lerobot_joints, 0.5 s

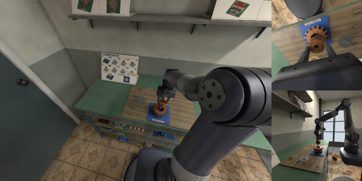R joints -10 21 95 0 65 10, 447 69 175, 0 0 -100, 0 100 0, 53. Torso joints 513. Base. Camera 19 171 690, 68 15 -72, 22 -98 0
{"j1.pos": -10.0, "j2.pos": 20.8, "j3.pos": 94.5, "j4.pos": 0.2, "j5.pos": 64.6, "j6.pos": 9.9, "grip.pos": 48, "t1.pos": 513.4, "forward.pos": 0.0, "left.pos": 0.0, "turn_left.pos": 0.0}

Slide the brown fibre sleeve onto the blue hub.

{"j1.pos": -10.3, "j2.pos": 21.4, "j3.pos": 95.2, "j4.pos": -0.4, "j5.pos": 63.5, "j6.pos": 10.5, "grip.pos": 39, "t1.pos": 513.5, "forward.pos": 0.0, "left.pos": 0.0, "turn_left.pos": 0.0}
